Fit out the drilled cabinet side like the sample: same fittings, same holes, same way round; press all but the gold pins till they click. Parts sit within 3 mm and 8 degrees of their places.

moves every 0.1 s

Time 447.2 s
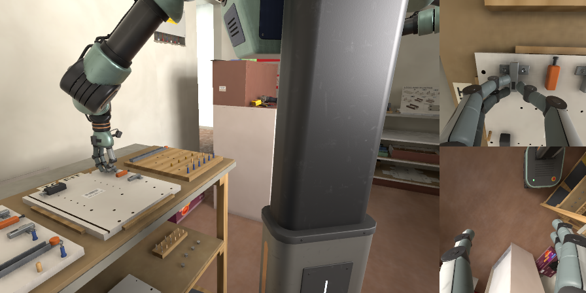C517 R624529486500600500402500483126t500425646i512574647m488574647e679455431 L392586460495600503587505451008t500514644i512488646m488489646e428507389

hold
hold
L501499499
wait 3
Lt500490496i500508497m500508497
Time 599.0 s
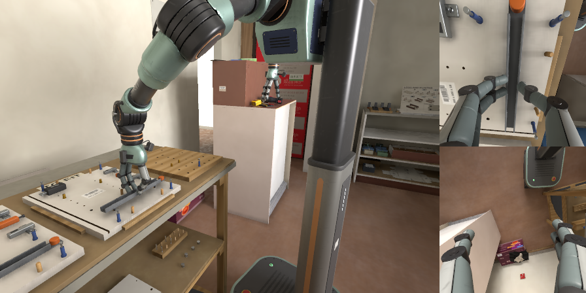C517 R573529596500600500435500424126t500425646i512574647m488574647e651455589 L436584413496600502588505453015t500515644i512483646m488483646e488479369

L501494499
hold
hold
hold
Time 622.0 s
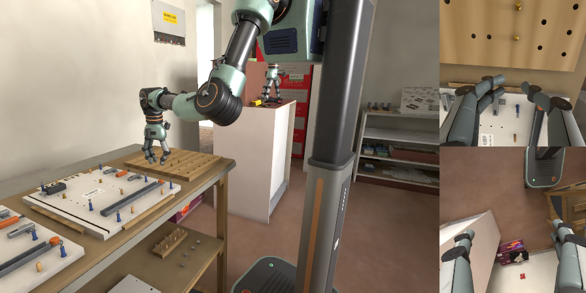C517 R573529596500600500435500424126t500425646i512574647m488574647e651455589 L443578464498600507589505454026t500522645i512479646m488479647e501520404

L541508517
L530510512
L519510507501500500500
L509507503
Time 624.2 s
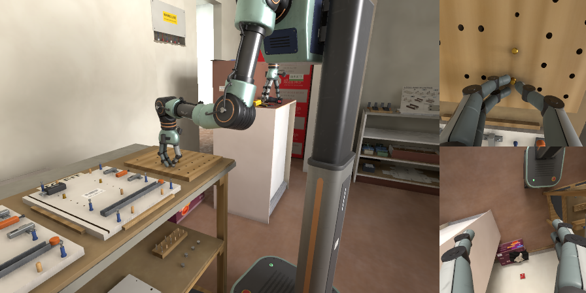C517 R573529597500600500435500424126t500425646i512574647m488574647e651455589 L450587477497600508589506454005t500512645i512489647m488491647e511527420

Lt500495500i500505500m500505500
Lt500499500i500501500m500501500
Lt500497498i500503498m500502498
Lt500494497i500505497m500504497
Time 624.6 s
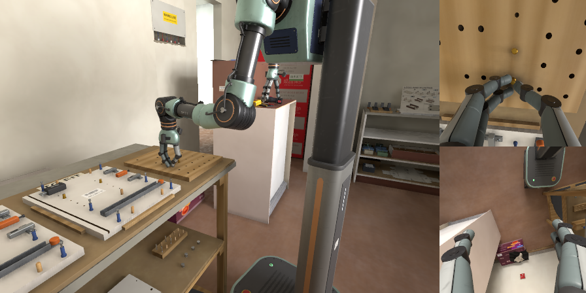C517 R574529597500600500435500424126t500425646i512574647m488574647e651455589 L450587477497600508589506454000t500509646i512490647m488494647e511527420

L499499499t500492496i500507497m500506497
L499496499
L499492499i500507497
L500488499i500508497
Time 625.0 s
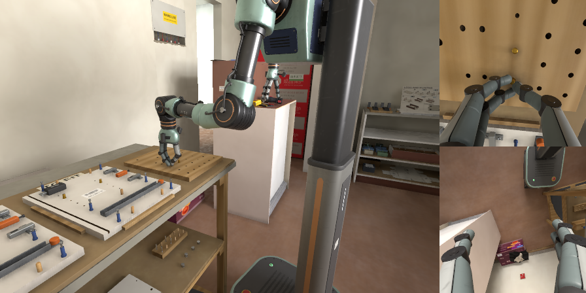C517 R573529597500600500435500424126t500425646i512574647m488574647e651455589 L450586477497600508589506454000t500508645i512490646m488498645e511527420

L498485498
L487484495500501500500
L473486490500502500500
L458491484500503499500
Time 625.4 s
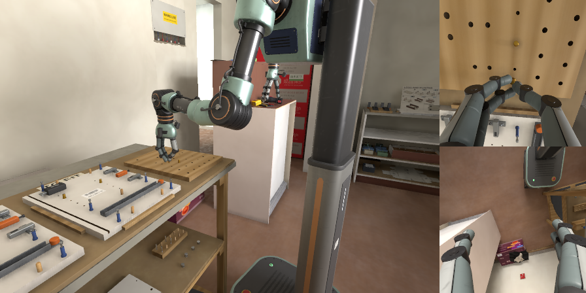C517 R574529597500600500435500424126t500425646i512574647m488574647e651455589 L447580473497600508588506453000t500508645i512491646m488498645e507525414

L448497481500505499500
L442499479501505499500
L443499479501505500500
L445499480501505500500
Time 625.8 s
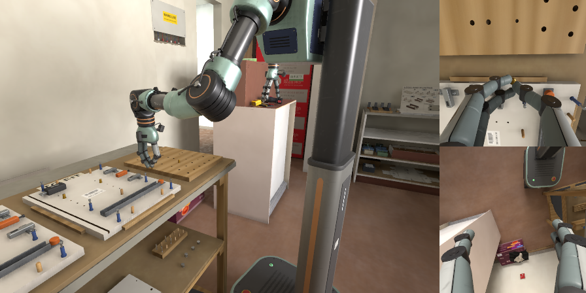C517 R573529596500600500435500424126t500425646i512574647m488574647e651455589 L434579453498600509585506447000t500508645i512491646m488498645e495512395

L445499480501506500500
L444499479501506500500
L445499480501505500500
L444499480500505500500
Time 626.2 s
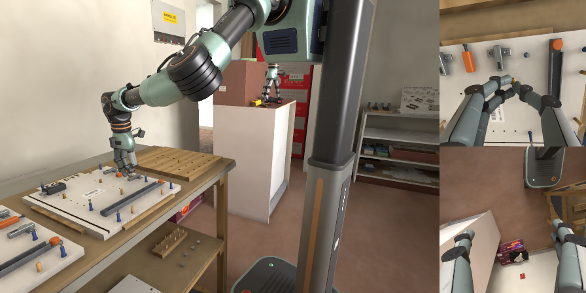C517 R573529596500600500435500424126t500425646i512574647m488574647e651455589 L421579432499599510580507441000t500508645i512491646m488498645e486499384

L444500479500505500500
L444499479501506500500
L446499481501505500500
L453501483500504501500
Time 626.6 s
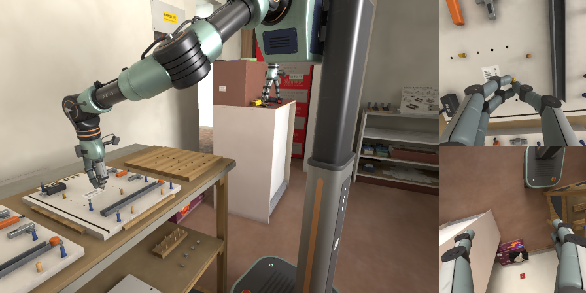C517 R573529596500600500435500424126t500425646i512574647m488574647e651455589 L408579411499599512575508435000t500508645i512491646m488498645e480493384

L463503486500503501500
L474504489
L484505493
L494504496
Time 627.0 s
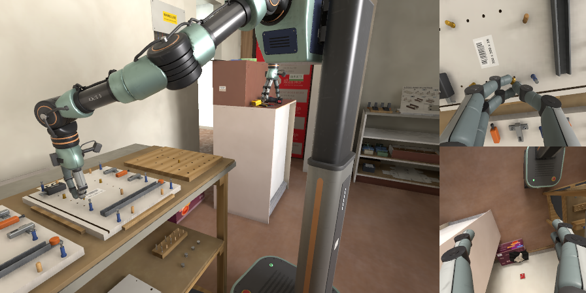C517 R573529596500600500435500424126t500425646i512574647m488574647e651455589 L401581400499599512574508433000t500508645i512491646m488498645e476494389

hold
hold
hold
hold
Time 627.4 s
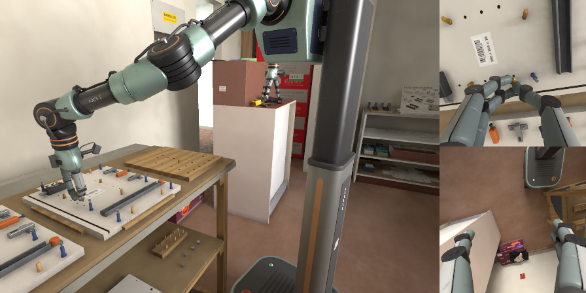C517 R573529596500600500435500424126t500425646i512574647m488574647e651455589 L401581399499599511574508433000t500508645i512491646m488498645e476494390

hold
L501499500
L502498500
hold
Lt500495498
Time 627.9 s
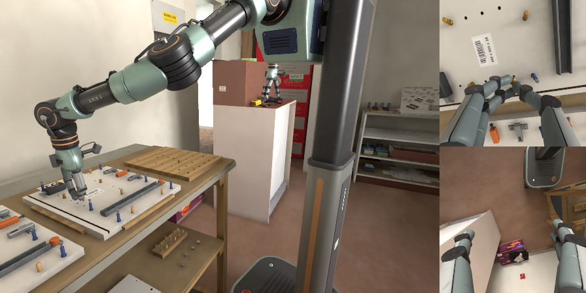C517 R573529596500600500435500424126t500425646i512574647m488574647e651455589 L401581400499599511574508433000t500508645i512491646m488498645e476494390

hold
hold
L500500499
L500502499
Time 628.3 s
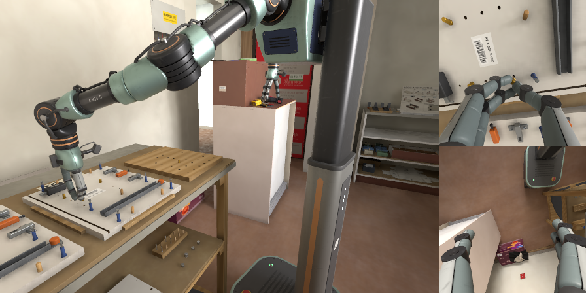C517 R573529596500600500435500424126t500425646i512574647m488574647e651455589 L401582399499599511574508433000t500508645i512491646m488498645e476494390

L501504499
L501505499
L500505499
L501505499
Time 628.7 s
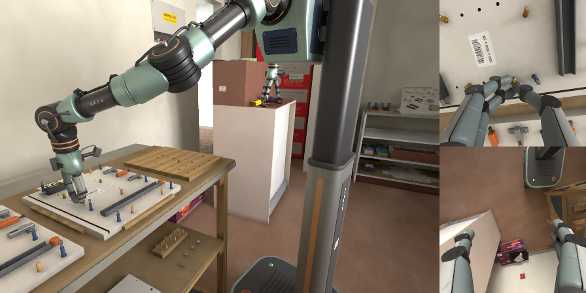C517 R573529596500600500435500424126t500425646i512574647m488574647e651455589 L401584399499599511574508433000t500508645i512491646m488498645e476496392

L501505499
L501504499
L500504499
L500505499
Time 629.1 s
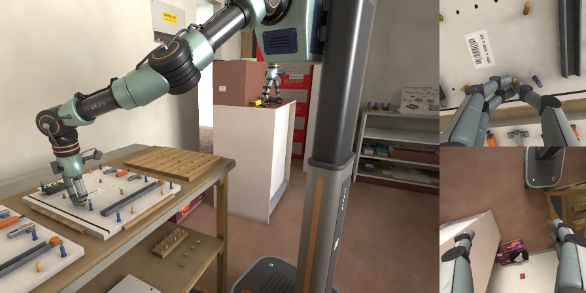C517 R573529596500600500435500424126t500425646i512574647m488574647e651455589 L401586399499599511574508433000t500508645i512491646m488498645e475497393

L501503499
L501501499
hold
hold
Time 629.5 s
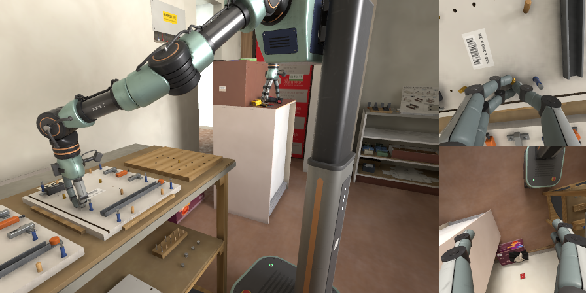C517 R573529596500600500435500424126t500425646i512574647m488574647e651455589 L402587399499599511574508433000t500508645i512491646m488498645e475497394

hold
L501499499500500499500t500497499i500504498m500501499
L500500499t500499500i500501500m500501500
Lt500502500i500498500m500498500
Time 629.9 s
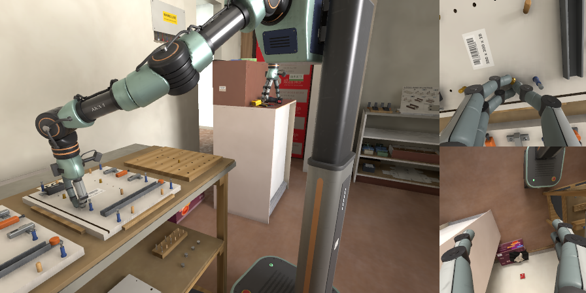C517 R573529596500600500435500424126t500425646i512574647m488574647e651455589 L401587399500599512574508433000t500508645i512490647m488498645e475497395

L501497500t500503500i500497500m500497500
L502489500t500504500i500496500m500496500
L506480501t500509500i500493500m500489501
L519479505500499501500t500511500i500491500m500485501
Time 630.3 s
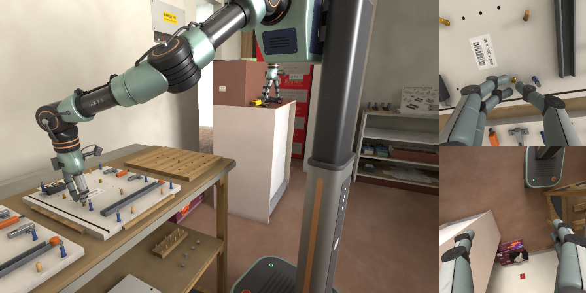C517 R573529596500600500435500424126t500425646i512574647m488574647e651455589 L402583400500599511574508433006t500513645i512486647m488494645e476496391

L535482511500498501500i500493500m500486502
L548488515500497500500m500491501
L553493518500496499500
L555496519500495499500m500498500
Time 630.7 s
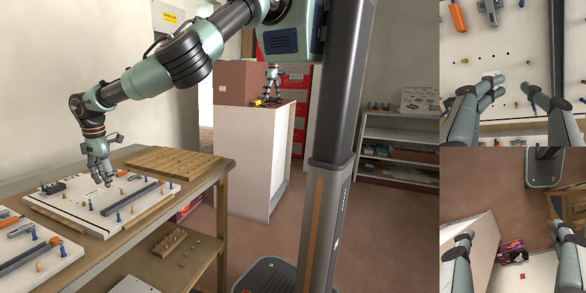C517 R574529596500600500435500424126t500425646i512574647m488574647e651455589 L412578416499599510576508436025t500522645i512479647m488480646e482493383

L555496520500495500500
L555496519500495500500
L556496519500495500500
L554497518500495500500
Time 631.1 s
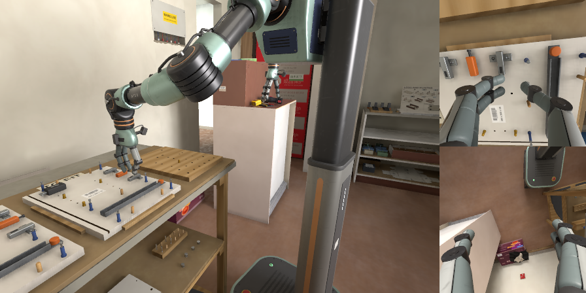C517 R573529596500600500435500424126t500425646i512574647m488574647e651455589 L426577440498600510581507442025t500522645i512479647m488479646e488500385

L554498519499496500500
L554500519499496499500
L555501520500495499500
L555502519500495500500
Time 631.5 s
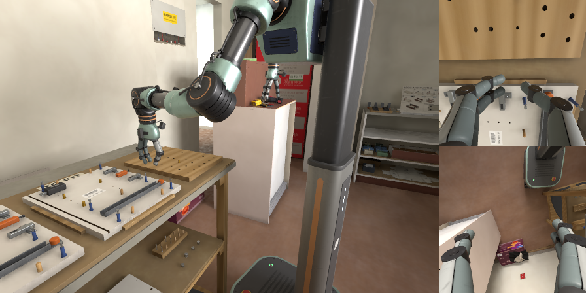C517 R573529596500600500435500424126t500425646i512574647m488574647e651455589 L436577457498600509585507447025t500522645i512479647m488479646e496515398

L555503518500495500500
L554503518499496500500
L552503518499496500500
L545505516500497500500
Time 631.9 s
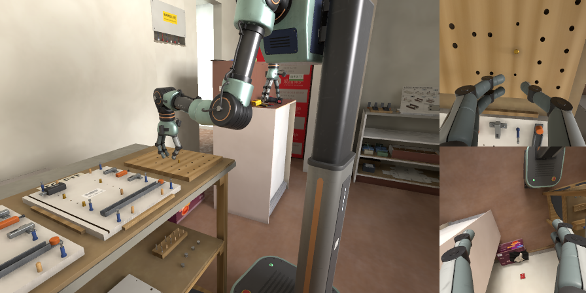C517 R574529597500600500435500424126t500425646i512574647m488574647e651455589 L450579480498600508588506453025t500522645i512479647m488479646e509526419

L537509512
L524510507
L513508503500500500500
L505505501
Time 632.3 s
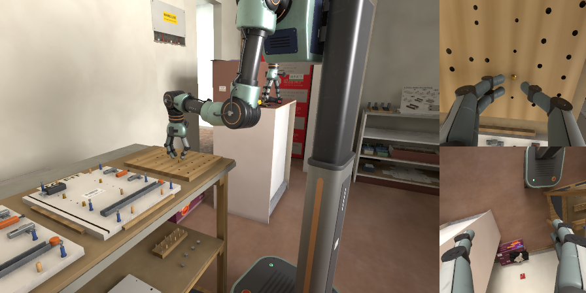C517 R574529597500600500435500424126t500425646i512574647m488574647e651455589 L455582488498600508588506454025t500522645i512479647m488479646e517529431

hold
hold
hold
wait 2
L498499498
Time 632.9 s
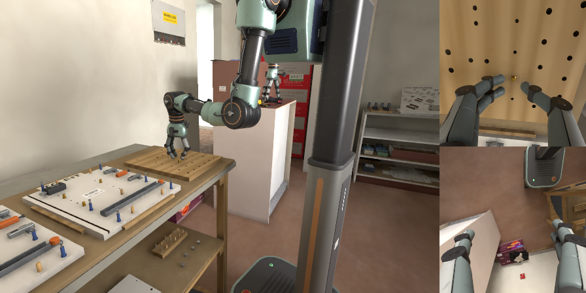C517 R574529597500600500435500424126t500425646i512574647m488574647e651455589 L456583489498600508588506454025t500522645i512479647m488479646e517529432

hold
L498500499
L499500499
hold
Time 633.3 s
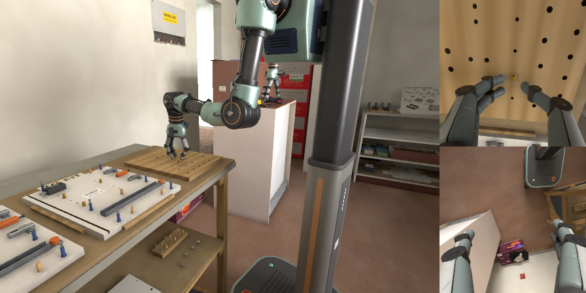C517 R573529597500600500435500424126t500425646i512574647m488574647e651455589 L455583488498600508589506454025t500522645i512479647m488479646e517529431

hold
L500504499t500496501i500505500m500504501
L500508499m500504501
L500509499t500496500i500505500m500505500
L500507499t500494500i500506500m500506500
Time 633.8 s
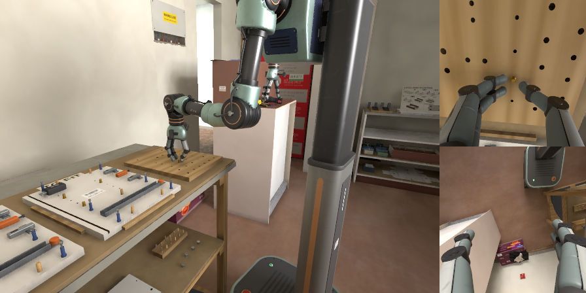C517 R574529597500600500435500424126t500425646i512574647m488574647e651455589 L455585489498600508589506454019t500519646i512483647m488482647e517529432

L499504499t500494500i500506500m500506500
L499502499t500495500i500506500m500506500
Lt500494500i500506500m500506500
Lt500494500i500506500m500506500
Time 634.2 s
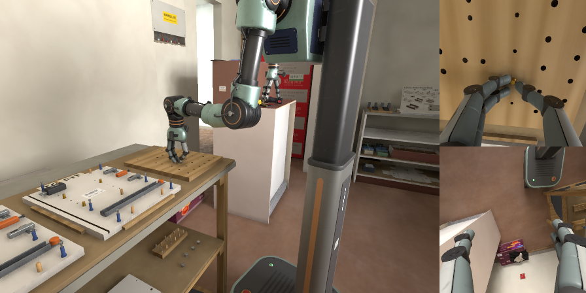C517 R573529597500600500435500424126t500425646i512574647m488574647e651455589 L455587489498600508589506454007t500513646i512489647m488489647e517529432

Lt500495500i500506500m500506500
Lt500498499i500502499m500502499
Lt500496497i500505497m500503498
Lt500493496i500507496m500504497
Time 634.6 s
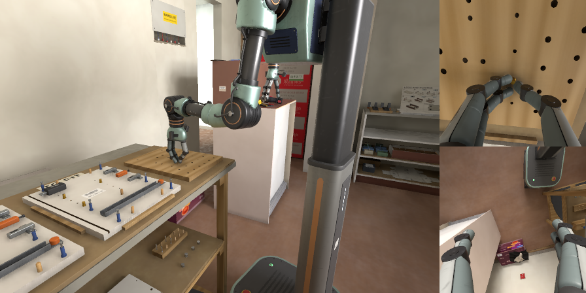C517 R574529597500600500435500424126t500425646i512574647m488574647e651455589 L455587489498600508589506454000t500509646i512491647m488494646e517529432

Lt500492496i500508496
L500496498m500504499
L500492498m500503499
L499488499i500509496m500502499
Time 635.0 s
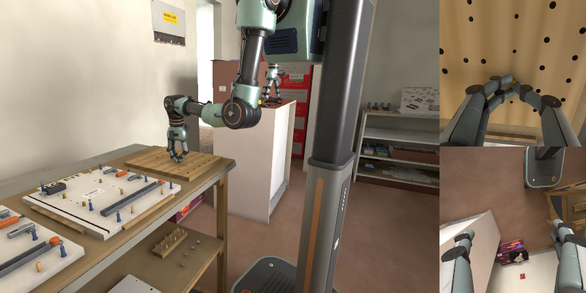C517 R573529597500600500435500424126t500425646i512574647m488574647e651455589 L456586489498600508588506454000t500508645i512491647m488498645e517529431

L497485498
L488484495
L476486491
L462491487
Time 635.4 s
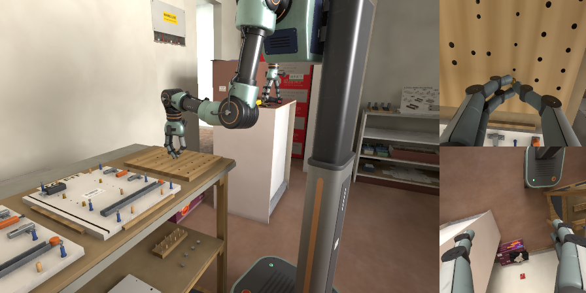C517 R574529597500600500435500424126t500425646i512574647m488574647e651455589 L453580484497600508589506454000t500508645i512491647m488498644e513528426

L452496483501500500500
L446499481
L446500481501500499500
L447500481
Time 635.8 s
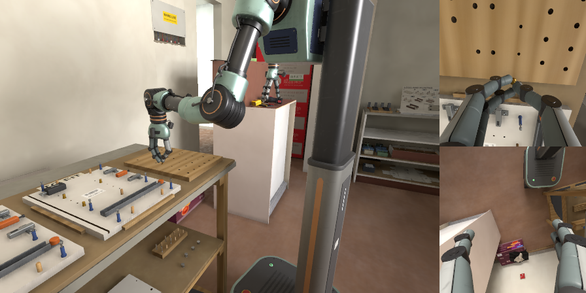C517 R573529596500600500435500424126t500425646i512574647m488574647e651455589 L441579466497600509588507454000t500508645i512491647m488498644e501521406

L448499482
L447499481501500500500
L447499482
L448499482
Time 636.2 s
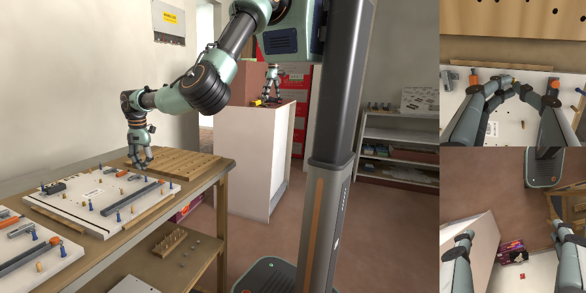C517 R573529597500600500435500424126t500425646i512574647m488574647e651455589 L430579449497599510588507454000t500508645i512491647m488498644e491508391

L450499483501500500500
L456501484
L466503487
L477504491
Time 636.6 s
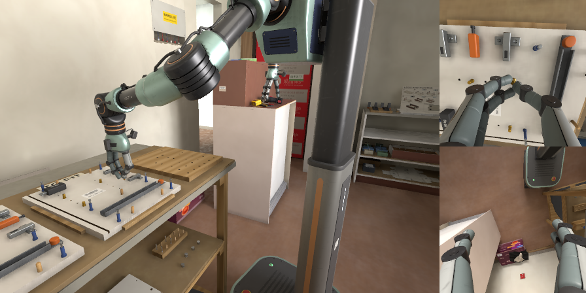C517 R573529596500600500435500424126t500425646i512574647m488574647e651455589 L418580430497599511589508454000t500508645i512491647m488498644e486499385

L487504495
L495503497
hold
hold
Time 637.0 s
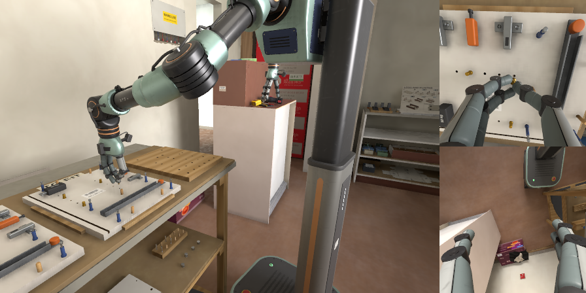C517 R573529596500600500435500424126t500425646i512574647m488574647e651455589 L416581427497599511588508454000t500508645i512491647m488498644e485499385

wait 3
L501499499
L502499499
hold
hold
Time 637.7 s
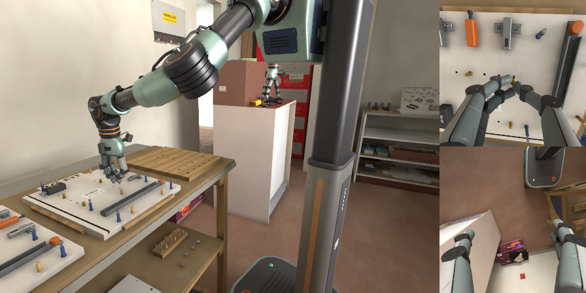C517 R573529596500600500435500424126t500425646i512574647m488574647e651455589 L416581427497599511588508454000t500508645i512491647m488498644e485499385

hold
L500500499
L499503499
L499504500
L500505500
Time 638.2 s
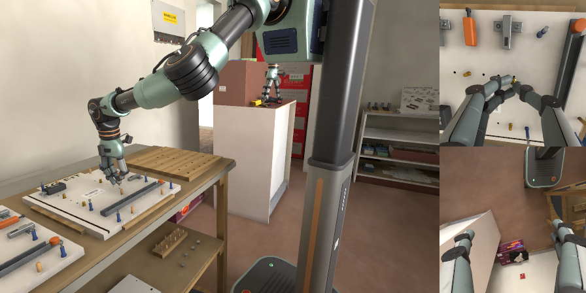C517 R573529596500600500435500424126t500425646i512574647m488574647e651455589 L416583427497599511588508454000t500508645i512491647m488498644e485500386

L500504499
L500505499
L501505499
L501504499
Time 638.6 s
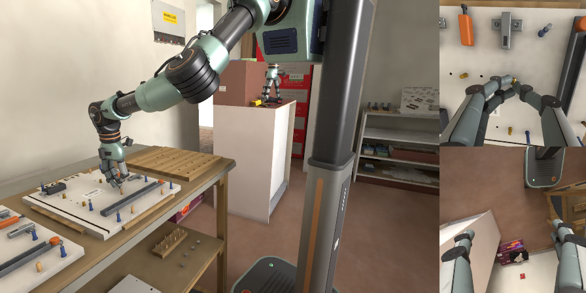C517 R573529596500600500435500424126t500425646i512574647m488574647e651455589 L416585427497599511588508454000t500508645i512491647m488498644e486501388

L500504499
L500505499
L500504499
Lt500494498i500510496
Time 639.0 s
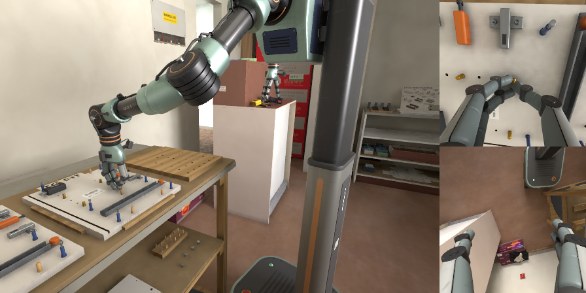C517 R573529596500600500435500424126t500425646i512574647m488574647e651455589 L416587427497599511589508454000t500508645i512491647m488498644e486503389

hold
hold
L501500499t500497499i500505498m500501500
Lt500500499i500499500m500500501
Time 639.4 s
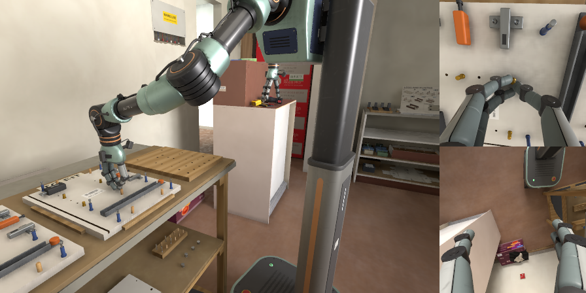C517 R573529596500600500435500424126t500425646i512574647m488574647e651455589 L416587427497599511588508454000t500508645i512491647m488498645e486503389

Lt500501500i500498500m500498500
L500497499t500503500i500497500m500497500
L500487500t500504500i500497500m500496500
L501474501499500501500t500509500i500493500m500489501
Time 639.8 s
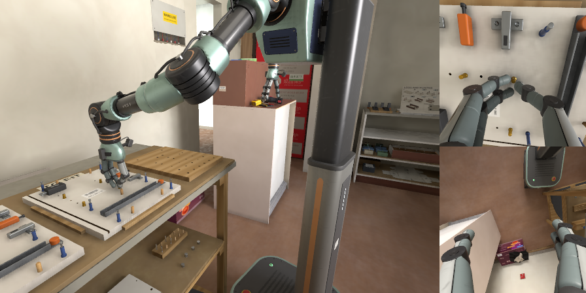C517 R573529596500600500435500424126t500425646i512574647m488574647e651455589 L416584427497599510588508454004t500512645i512488647m488494645e486502388

L504460502497500501500t500516500i500486499m500481501
L507450503496500501500t500522500i500479499m500474501
L507445505495500501500t500526500i500474500m500470501
L507447505495500502500t500524500i500475500m500473500
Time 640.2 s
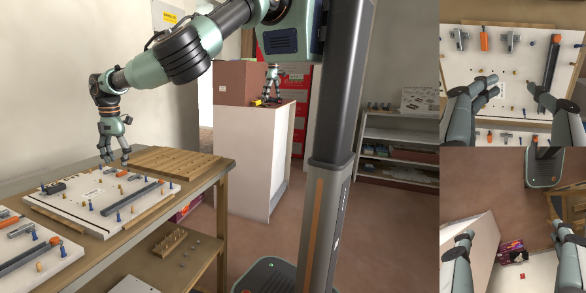C517 R573529596500600500435500424126t500425646i512574647m488574647e651455589 L417567430498600505589504454046t500533645i512469647m488471646e481491382

L506452505496500502500m500482500
L505461503497500501500
L504472502498500500500i500497500m500496500
L503483501
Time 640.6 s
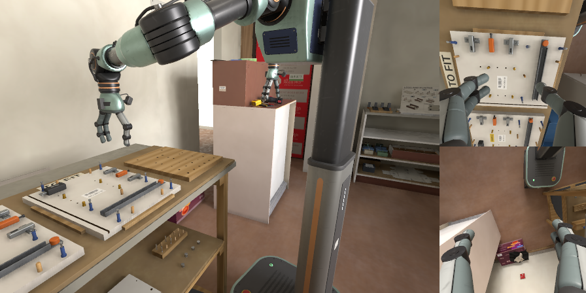C517 R573529596500600500435500424126t500425646i512574647m488574647e651455589 L417550433500600500589500454079t500549645i512452647m488453646e476482379

hold
L501497499
hold
hold
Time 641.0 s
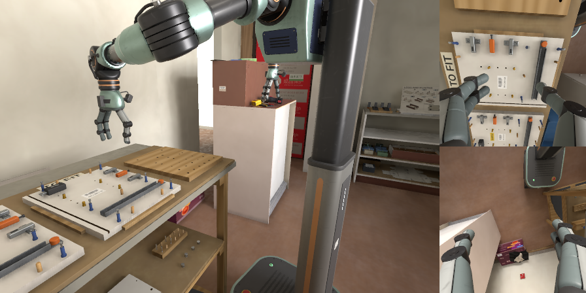C517 R573529596500600500435500424126t500425646i512574647m488574647e651455589 L417548433500600500589500454079t500549645i512452647m488453647e476480379

hold
hold
hold
hold
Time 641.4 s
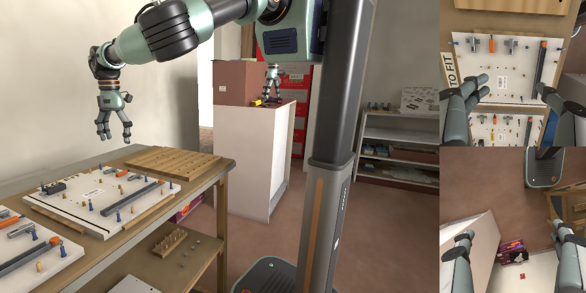C517 R573529596500600500435500424126t500425646i512574647m488574647e651455589 L417549433500600500589500454079t500549645i512452647m488453647e476480379

done
